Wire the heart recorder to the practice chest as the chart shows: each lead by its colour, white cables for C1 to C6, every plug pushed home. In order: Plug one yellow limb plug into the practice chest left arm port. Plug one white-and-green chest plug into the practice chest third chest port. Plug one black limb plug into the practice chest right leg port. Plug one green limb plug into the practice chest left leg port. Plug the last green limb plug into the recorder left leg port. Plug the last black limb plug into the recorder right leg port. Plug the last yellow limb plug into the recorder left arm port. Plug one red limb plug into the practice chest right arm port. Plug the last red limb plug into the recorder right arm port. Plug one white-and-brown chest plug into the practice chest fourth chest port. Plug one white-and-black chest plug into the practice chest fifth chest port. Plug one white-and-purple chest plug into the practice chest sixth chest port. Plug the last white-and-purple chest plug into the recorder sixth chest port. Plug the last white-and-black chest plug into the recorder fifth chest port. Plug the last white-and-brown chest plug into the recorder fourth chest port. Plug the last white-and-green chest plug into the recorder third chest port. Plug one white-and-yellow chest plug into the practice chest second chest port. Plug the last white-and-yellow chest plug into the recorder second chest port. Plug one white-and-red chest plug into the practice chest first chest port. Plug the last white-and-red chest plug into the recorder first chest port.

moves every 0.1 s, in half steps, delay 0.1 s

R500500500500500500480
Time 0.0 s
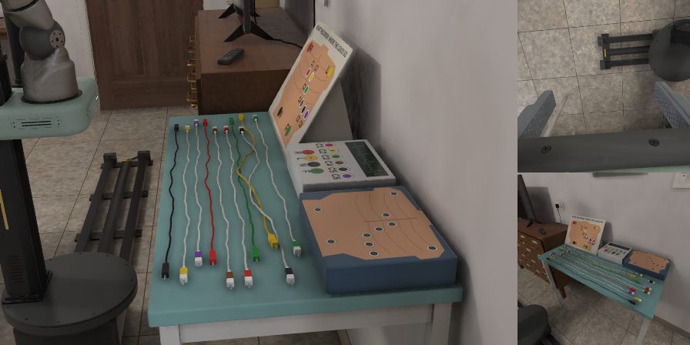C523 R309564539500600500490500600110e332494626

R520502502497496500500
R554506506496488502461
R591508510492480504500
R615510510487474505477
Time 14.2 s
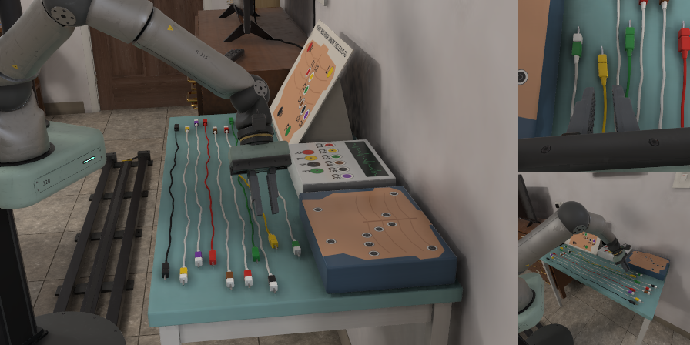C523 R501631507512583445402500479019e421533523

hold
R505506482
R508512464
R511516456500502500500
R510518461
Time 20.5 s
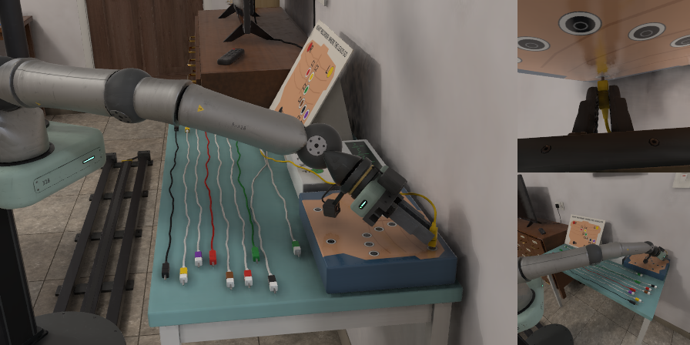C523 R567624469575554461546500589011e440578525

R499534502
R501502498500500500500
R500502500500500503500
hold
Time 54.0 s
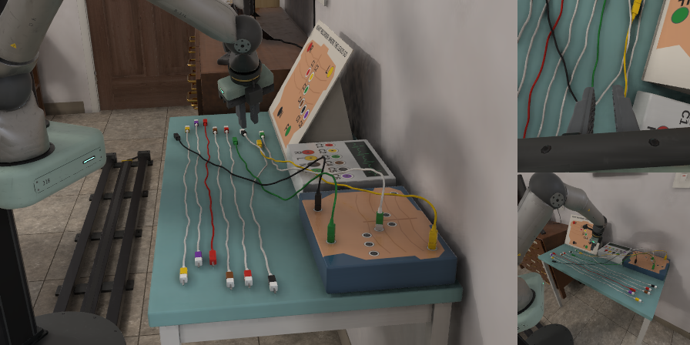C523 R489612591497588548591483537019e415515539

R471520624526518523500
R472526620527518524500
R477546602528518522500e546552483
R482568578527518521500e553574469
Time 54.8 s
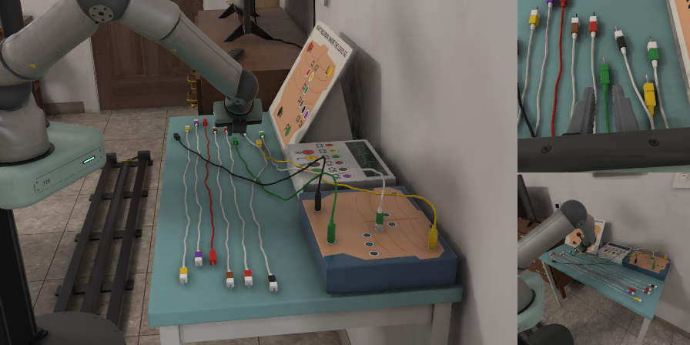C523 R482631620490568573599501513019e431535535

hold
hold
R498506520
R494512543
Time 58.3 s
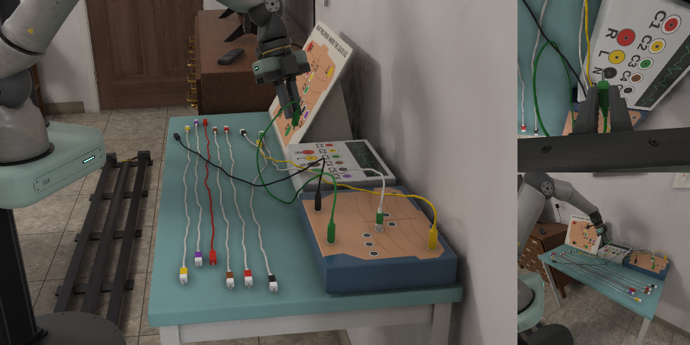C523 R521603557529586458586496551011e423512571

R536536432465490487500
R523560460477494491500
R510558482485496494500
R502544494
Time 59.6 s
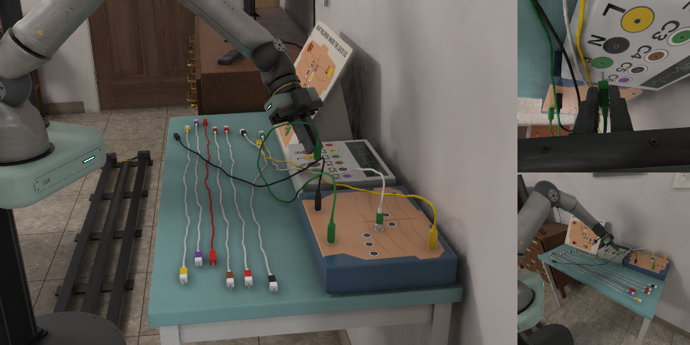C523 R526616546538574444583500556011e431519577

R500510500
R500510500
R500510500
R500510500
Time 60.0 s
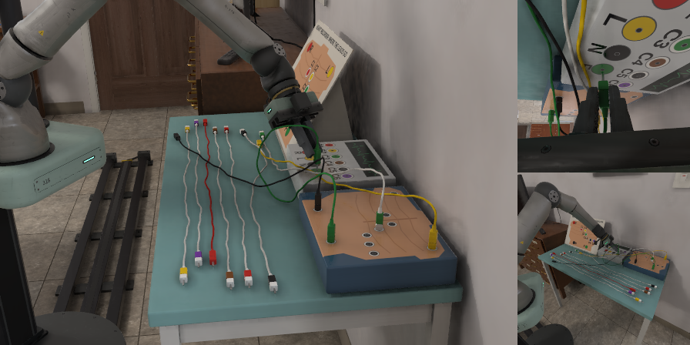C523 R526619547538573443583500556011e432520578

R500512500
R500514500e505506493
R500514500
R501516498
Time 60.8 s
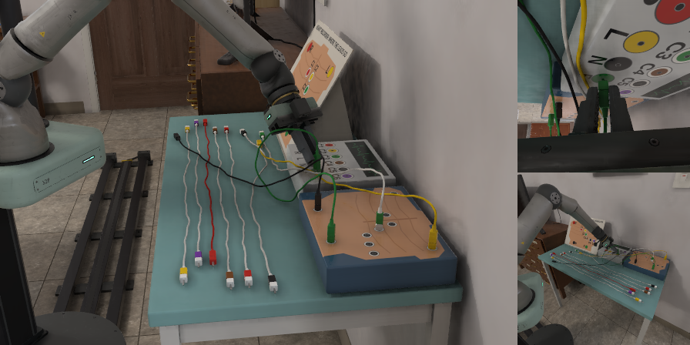C523 R526622547539572443583500556011e434522578

R500502500500500500500
R501502498502500501500
hold
hold
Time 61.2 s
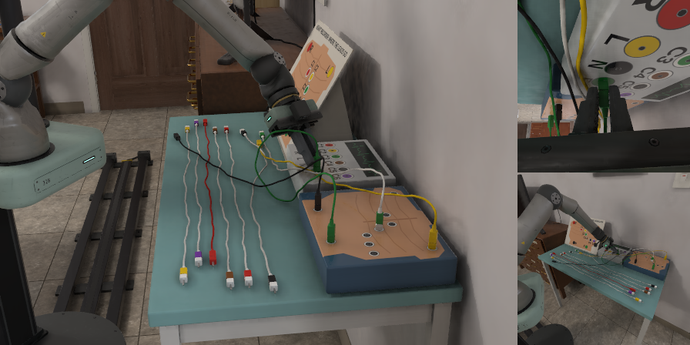C523 R526622547539572443583500556011e434522578

hold
hold
R500502500502500501510
R500502500502500501508
hold
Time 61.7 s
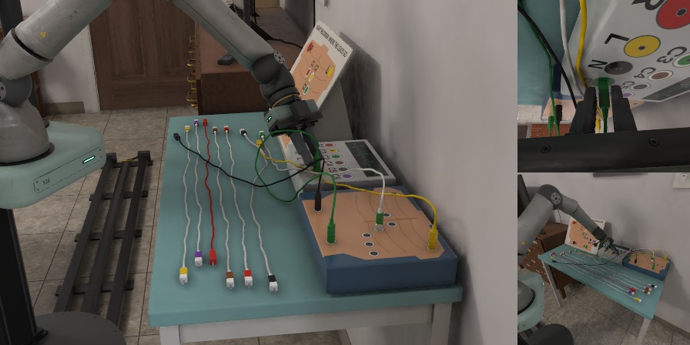C523 R526623547538573443583500556021e434522578

R497490505
R491474513
R485452521503500502500
R480432528511502505500
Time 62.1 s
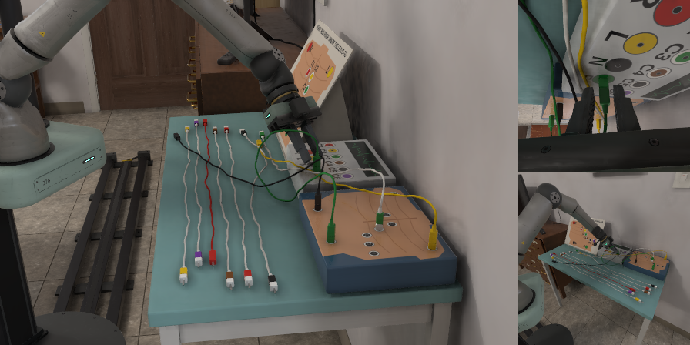C523 R525617549538574444583500556019e430518578

R473416532521506508500
R467408540532508510500
R451426556538510512500
R428460574541512514500
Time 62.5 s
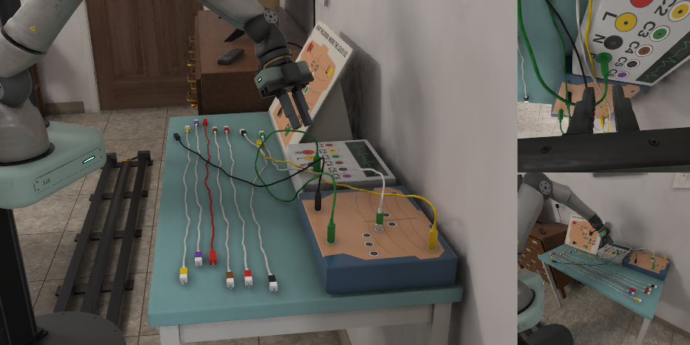C523 R518600557531585457585495552019e419508572

R413490588543512516500
R407506594543510516500
R406512595541510514500e454474485
R406512595541512514500
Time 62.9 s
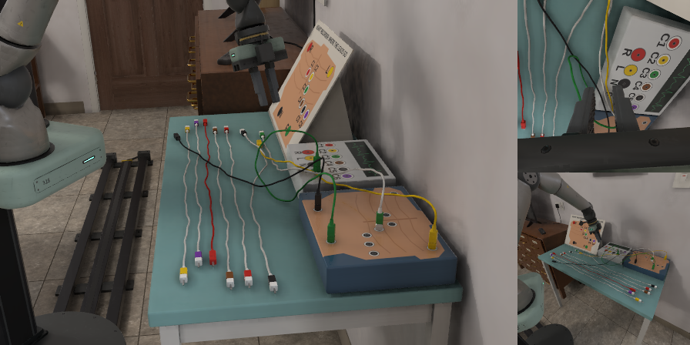C523 R499598576519597483590490542019e407500569

R406512592543512516500
R406510592543510516500
R406510592543510516500
R404512594543512516500
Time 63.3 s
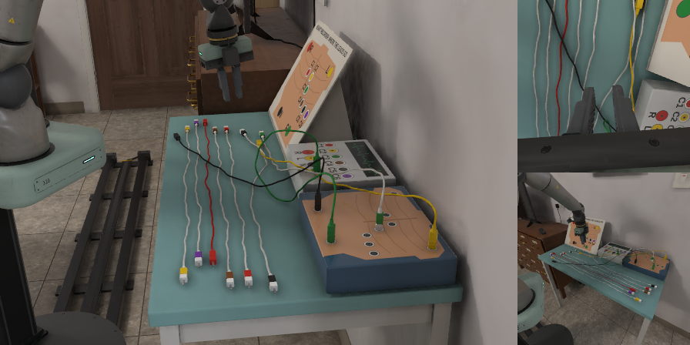C523 R478600596508599513594488531019e397496568

R406512595543512516500
R407510594543510516500
R408514592543510516500
R409520590541510514500e495500479
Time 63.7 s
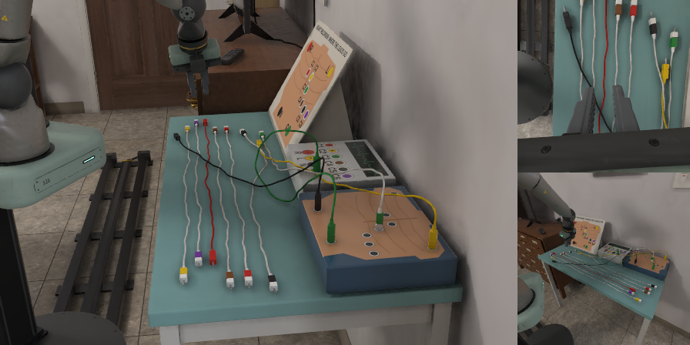C523 R455603619499589546598492519019e391493567

R423540578537510514500
R446566560535510513500
R470586540529508511500
R485594521521506508500
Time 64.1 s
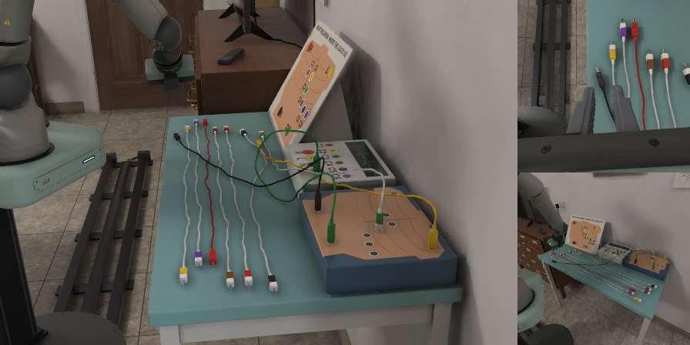C523 R442616633495574567599497510019e405502554

R494586513515504506500
R497566508512502504500
R497540505506502502500
R500516500
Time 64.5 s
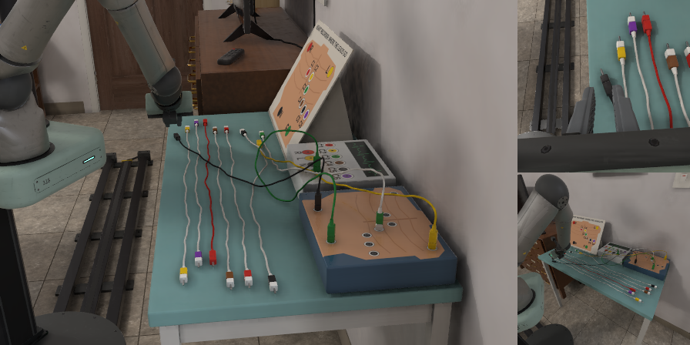C523 R441630635494567574600500508019e422521540

R500504500
hold
hold
R502504511500486500500
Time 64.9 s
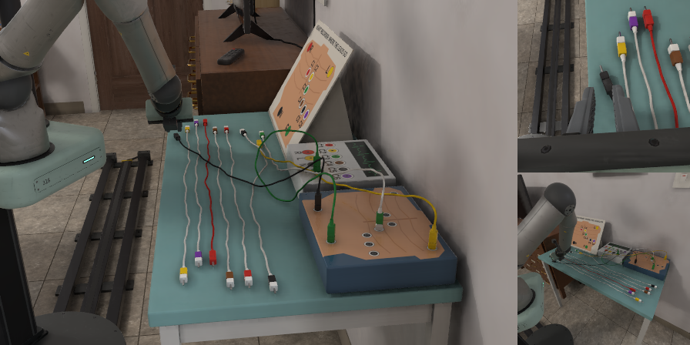C523 R441632635495568573600500508019e423521540

R505512531500464500500
R505522535498460499500
R501528523497472500500
R499528512499486502500
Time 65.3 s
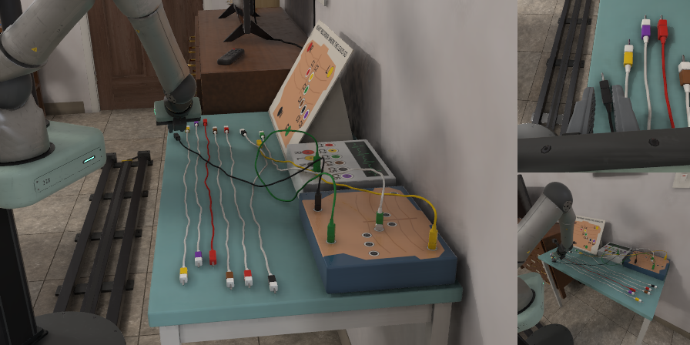C523 R442635640478568570595499530019e430522554

R500524507
R500514503
hold
hold
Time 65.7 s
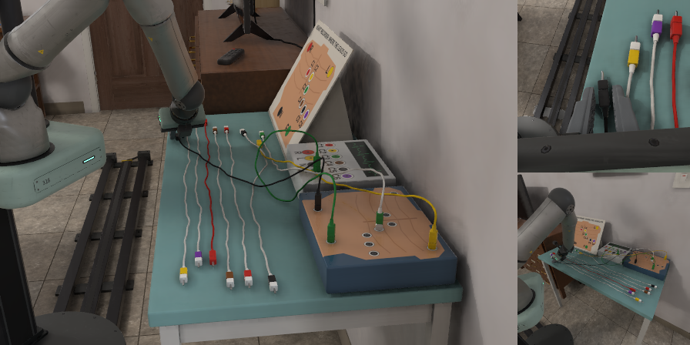C523 R442639642475568569594500534019e433525555

R500500500500500500481
hold
hold
hold
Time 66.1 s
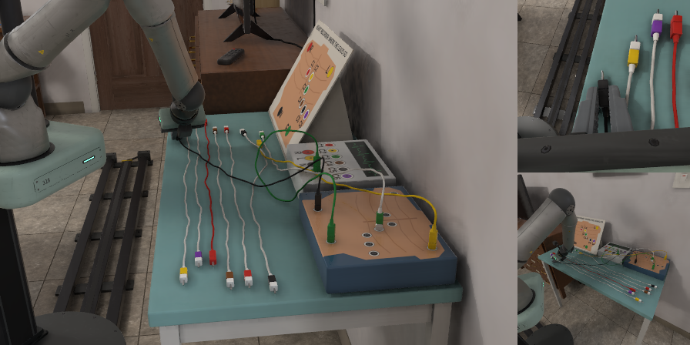C523 R442639642475568569594500534011e433525555

hold
R500490500
R501474498
R511448488493498495500
R527422472485496490500
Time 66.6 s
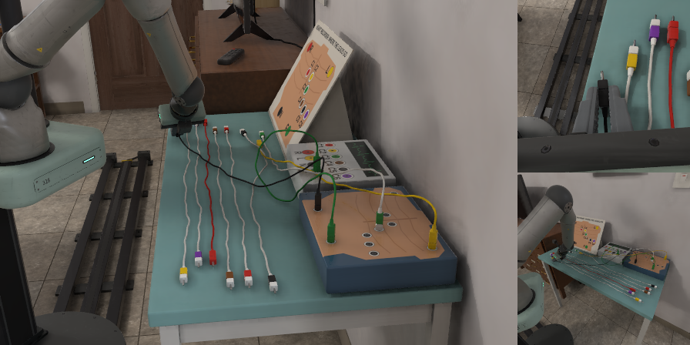C523 R444631639476571566594499535011e428519557

R538408460479494488500
R545404453475494487500
R552408446472494485500
R560416435469492481500
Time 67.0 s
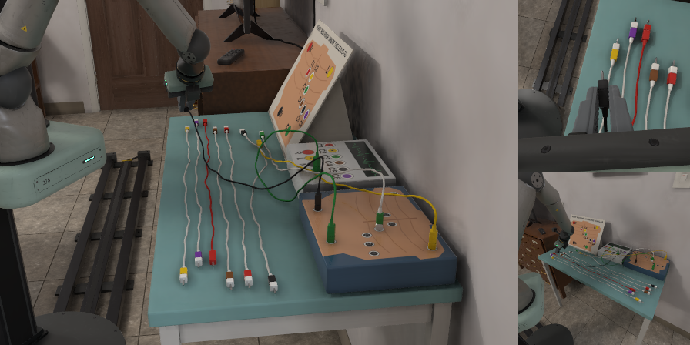C523 R453612630482583553592496538011e407500568

R572434426467492481500
R580456417465492480500
R585476413463492479500
R585484411462492478500
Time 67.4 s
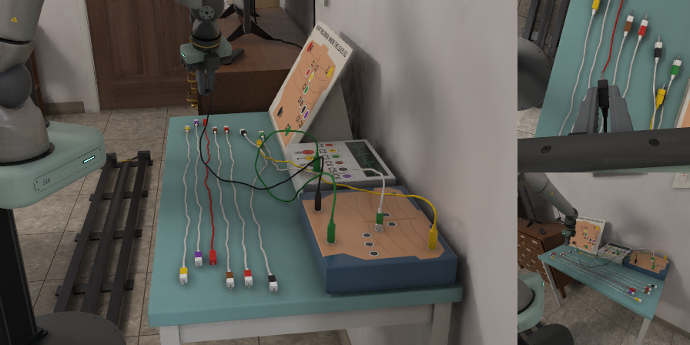C523 R472601610495597525588492547011e401497572

R585486411462492478500
R585488411462492478500e519510504
R585490413462490478500e522512503
R585490413461490475500e523512509
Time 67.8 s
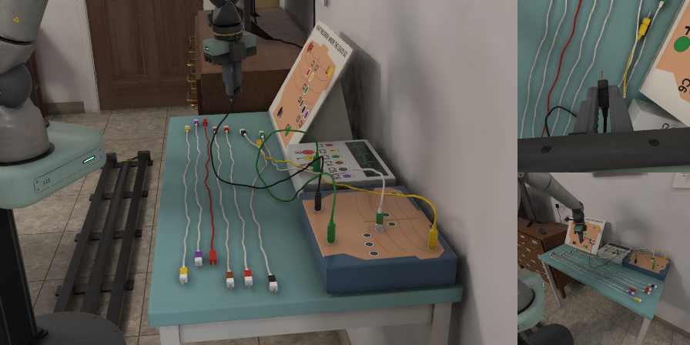C523 R488598593508600501584492554011e405499573

R585490413461492475500
R584490412462492478500
R583492414462490478500
R581494416462490478500
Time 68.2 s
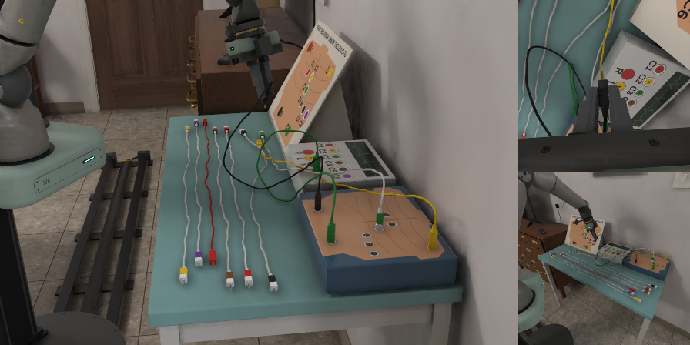C523 R507595574526593474579495561011e411502576

R581500416463492476500
R580508417465492477500
R562530436471492482500
R539558462479494488500
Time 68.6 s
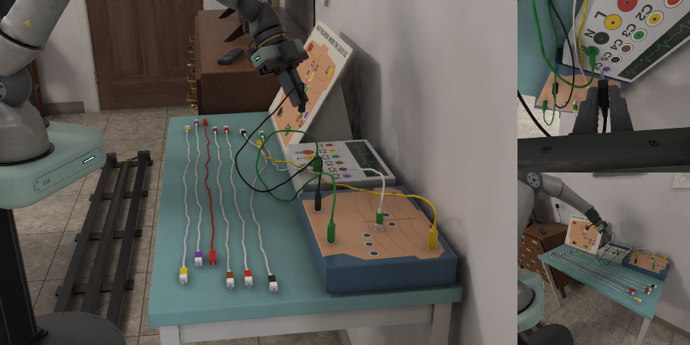C523 R523597557542579455575498566011e419508579

R520574482487496494500
R507578493492498497500
R502568497495498497500e530528516
R500552500
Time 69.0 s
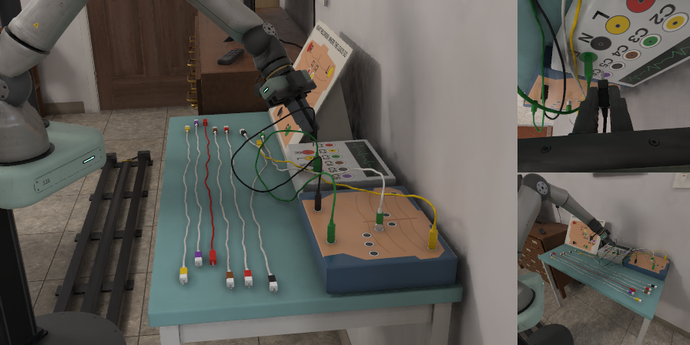C523 R526613555546573450574500568011e427515584

R500532500
hold
hold
hold
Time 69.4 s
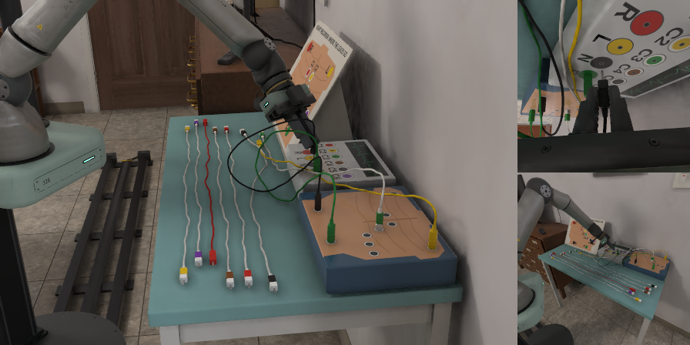C523 R526616555546573450574500568011e428516585

R500502500
hold
R500504500
R498506499
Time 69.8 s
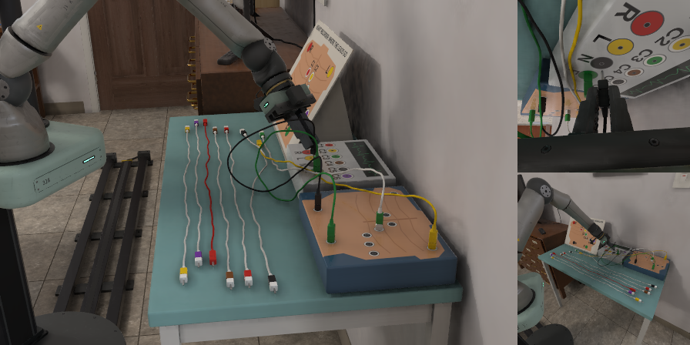C523 R526617555546573450574500568011e428517585

R498510499
R500510500
R500512500
R500512500
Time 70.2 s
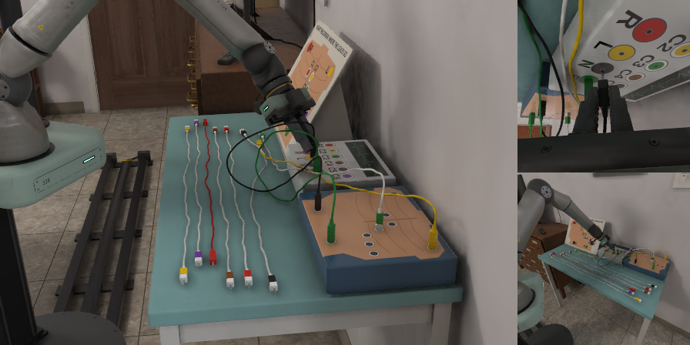C523 R526619555546573450574500568011e429518586

R500510500
R500512500
R500514500
R500516500
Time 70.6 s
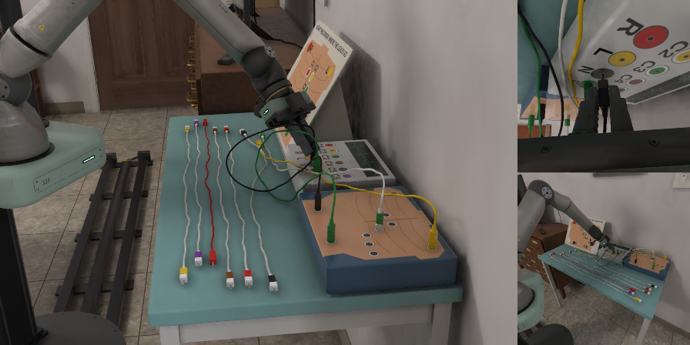C523 R526621555546573450574500568011e430519586

R500516500
R500518500
R500522500
R500526500
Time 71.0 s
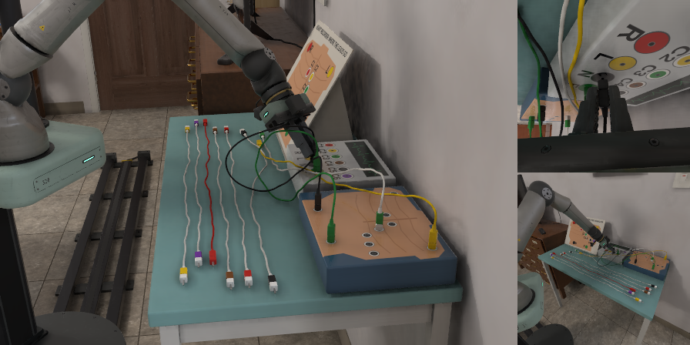C523 R526622555547573449574500568011e431519587

R500526500
R500526500
R503502500500500500500
R500502500500500503500
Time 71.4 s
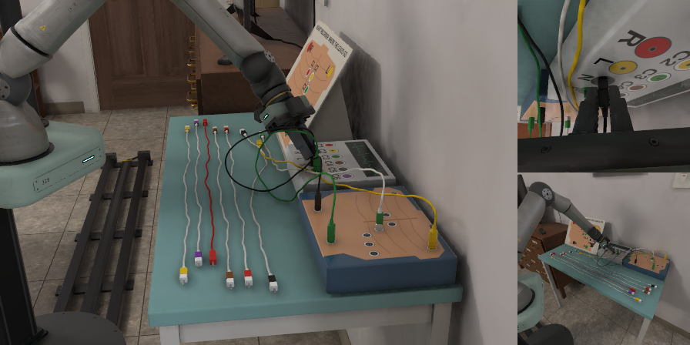C523 R526622555547572449574500568011e431520588

hold
hold
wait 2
R500502500502500501510
R500502500502500501508
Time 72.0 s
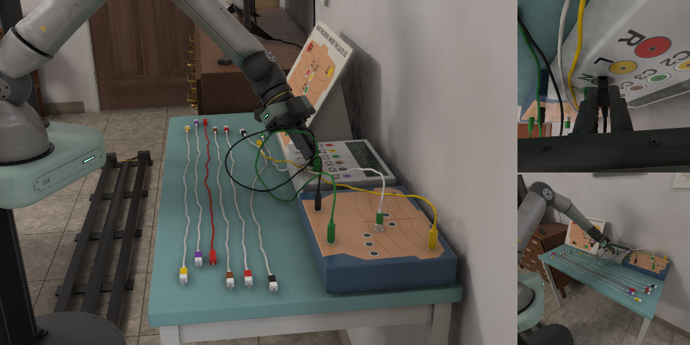C523 R526622555546573449574500568011e431520587

hold
R494488505
R488472514
R481450523505500503500
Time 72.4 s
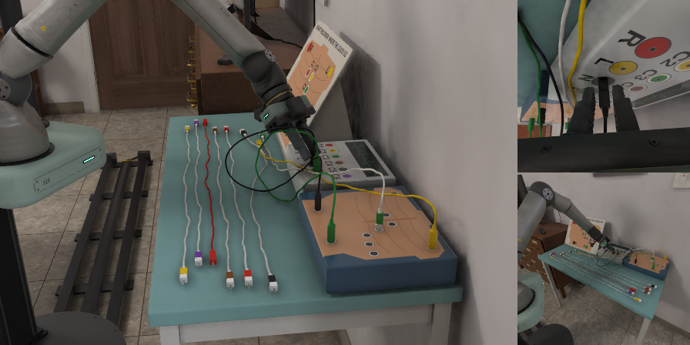C523 R525620556546573450574500568019e429518587

R478430528511502505500
R475416532518506510500
R474412540527510517500
R467434567538512522500
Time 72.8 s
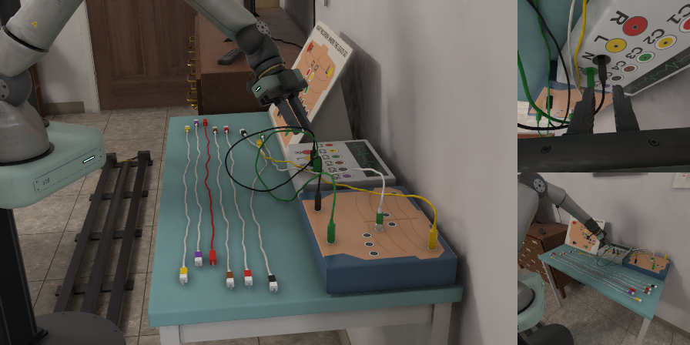C523 R520605562540580456576498565019e419508580

R458466598544512524500
R454494614548514526500
R453508619549514527500
R452516620548514529500
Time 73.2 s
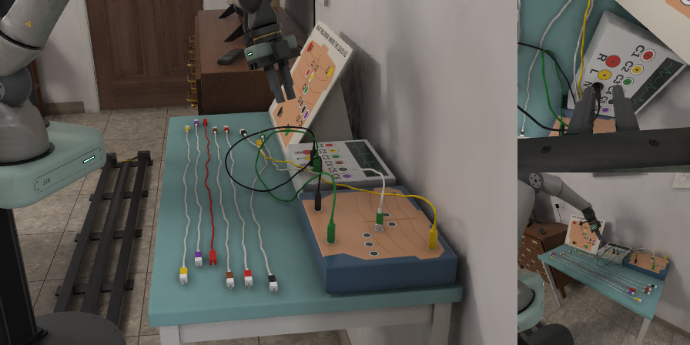C523 R510598584521596483583492555019e417506576

R452516620548514529500
R452518620549514527500e521516478
R452516620549514527500
R454522617549514527500
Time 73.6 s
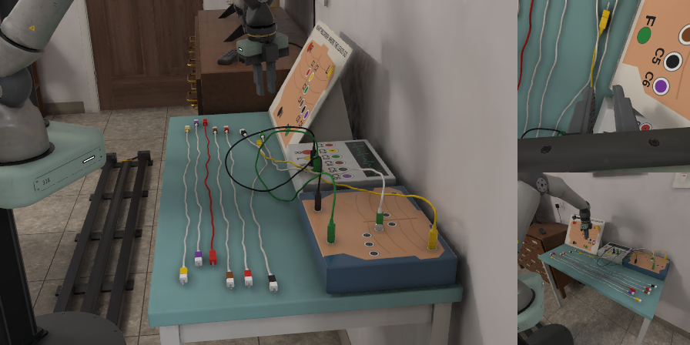C523 R498602613498598522590493542019e421509573

R457530614548514526500
R466552591540512523500
R474576565533510519500
R485592538525508513500
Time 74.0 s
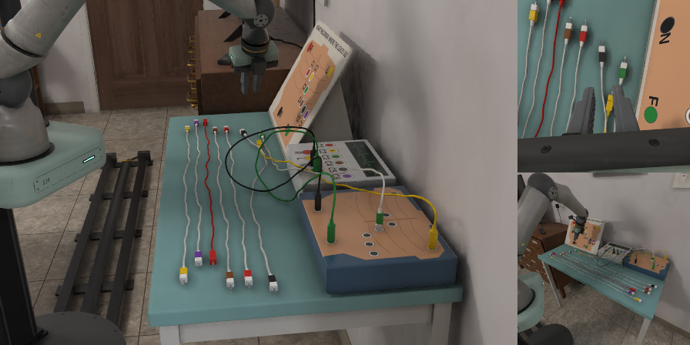C523 R491610632486587547594497533019e429517568

R493594520518506510500
R496582509513504506500
R499562504509502504500
R498534503
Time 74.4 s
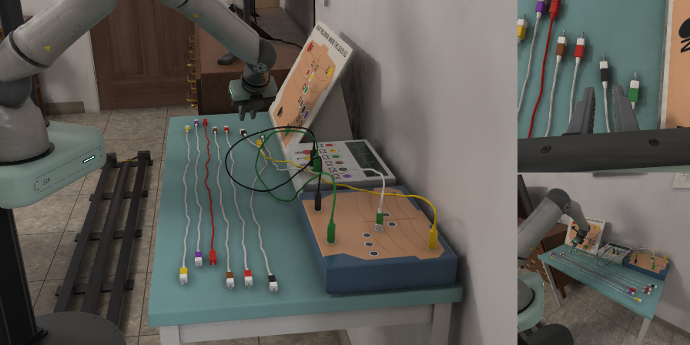C523 R489629636482579558596500529019e438529564

hold
R498502499
hold
hold
